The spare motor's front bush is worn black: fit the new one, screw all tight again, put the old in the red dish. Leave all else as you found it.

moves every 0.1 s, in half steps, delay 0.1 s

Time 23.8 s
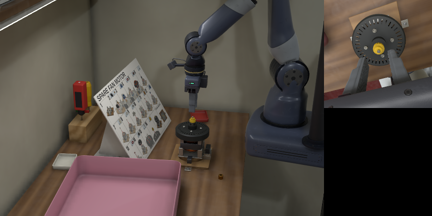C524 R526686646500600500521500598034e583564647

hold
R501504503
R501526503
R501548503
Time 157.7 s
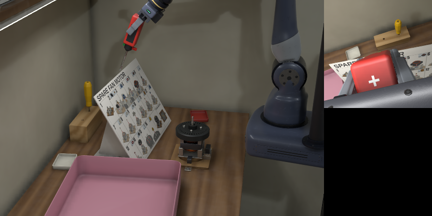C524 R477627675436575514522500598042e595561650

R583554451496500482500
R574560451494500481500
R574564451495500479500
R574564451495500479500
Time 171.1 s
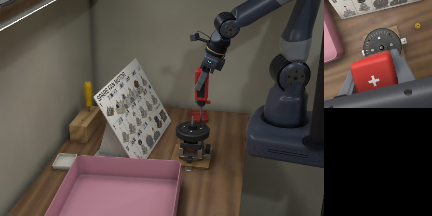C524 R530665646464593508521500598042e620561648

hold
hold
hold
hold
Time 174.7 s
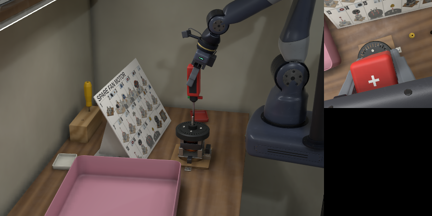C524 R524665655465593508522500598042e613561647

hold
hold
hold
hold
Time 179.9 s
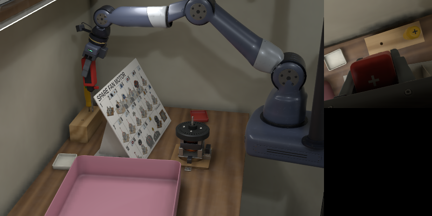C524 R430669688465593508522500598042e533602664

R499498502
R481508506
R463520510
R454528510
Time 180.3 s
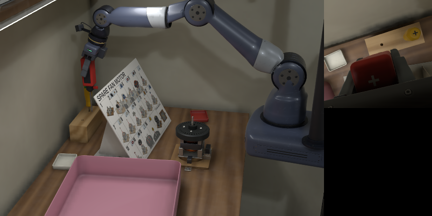C524 R427671689465593508522500598042e528609665

R457528509
R477526506
R492524502
R501518503
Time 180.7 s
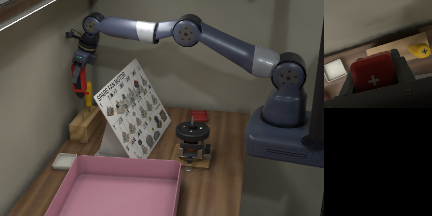C524 R419679690465593508522500598042e523622667

R502516501
R504508500
hold
hold
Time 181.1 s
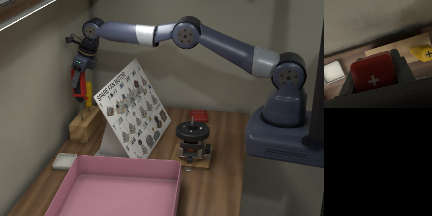C524 R419682690465593508522500598042e523622667

hold
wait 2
R504494500
hold
hold
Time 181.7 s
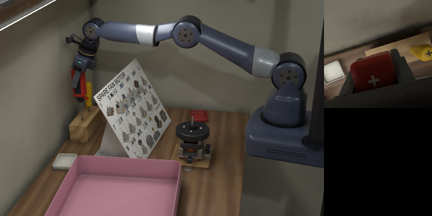C524 R419681690465593508522500598042e523622667

hold
R504516500
R504536500
R504546500
R504544500
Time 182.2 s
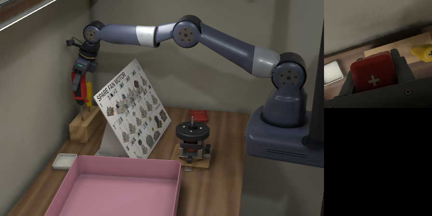C524 R419688690464593508522500598042e522623667

R504538500
R504526500
R504512500
hold
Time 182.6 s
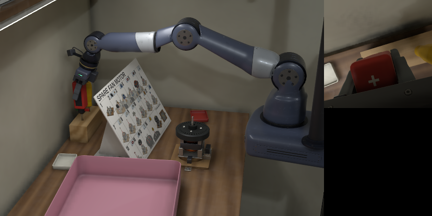C524 R419695690464593508522500598042e522624667

hold
R504498500498500499520
hold
hold
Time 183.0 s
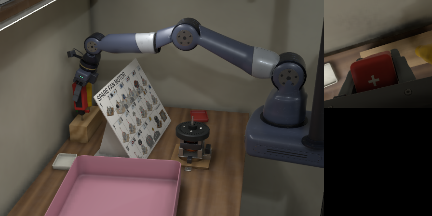C524 R419695690464593507522501598056e522624667

hold
R502498501
R502498501
hold
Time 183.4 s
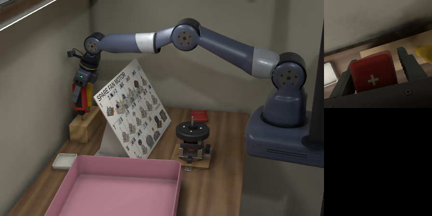C524 R419695690465593507522501598062e522625667

hold
R503472499
R505442498
R517416498
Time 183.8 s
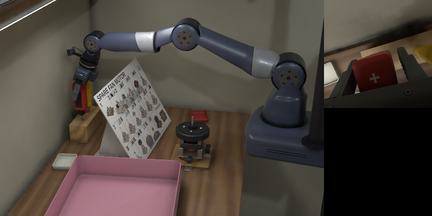C524 R420687690465593507522501598062e523623667

R532410495
R556410489
R574420485
R584428483
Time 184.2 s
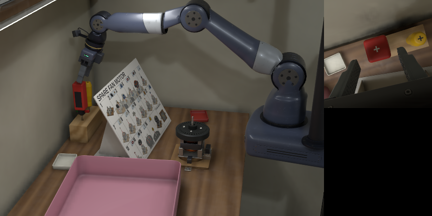C524 R432669687464593507522501598062e533601664

R589438482501500498472
R594452480
R603466477
R606486479
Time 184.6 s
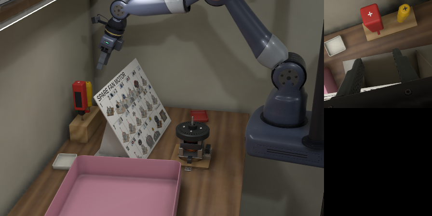C524 R450660683465593508522500598039e550581660

R610500481
R609518486497500496500
R606534493498500492500
R599552501498500487500
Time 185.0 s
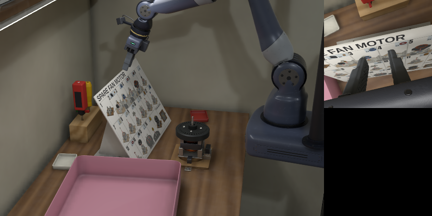C524 R473663680467594507522500598034e567570657

R592562506497500485500
R586568509496500482500
R587572510496500482500
R587574510497500485500
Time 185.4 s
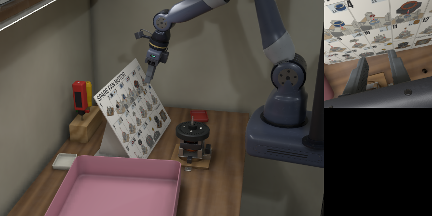C524 R492678682478597505522500598034e570569659

R586572512497500485500
R586572512496500482500
R585572511498500483500
R585576511497500485500
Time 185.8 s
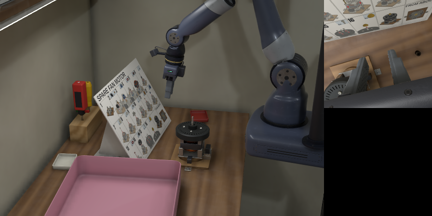C524 R511694684490599502522500598034e568570662

R577576509497500485500
R559588509498500487500
R538596505498500492500
R519586503500500496500
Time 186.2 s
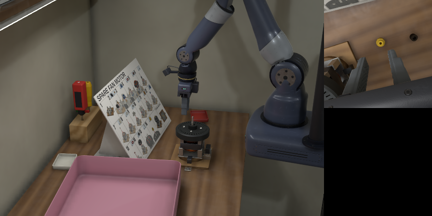C524 R524713686499600500522501598034e559578670

R506570501
R502542501
R500512500500500500500
hold
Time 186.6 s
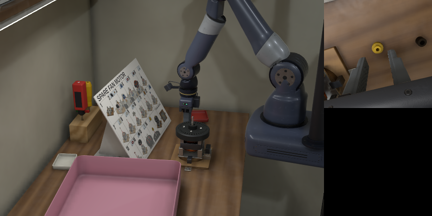C524 R524723686500600500521500598034e552584673

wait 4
R500500500
hold
hold
hold
R502526501
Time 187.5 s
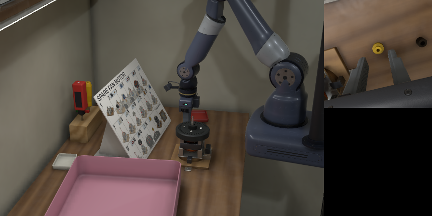C524 R524722686500600500521500598034e551584673

R502552501
R502556501
R502544501
R502522501
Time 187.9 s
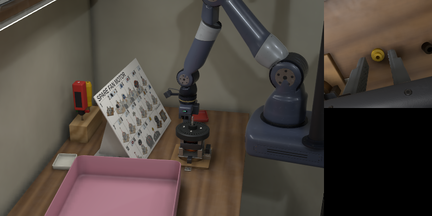C524 R524733686500600500521500598034e544592677

hold
hold
R501498498500500500466
hold
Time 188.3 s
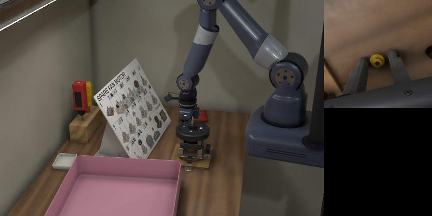C524 R524734686500600500521500598033e544593677

hold
R502500501
hold
hold
hold
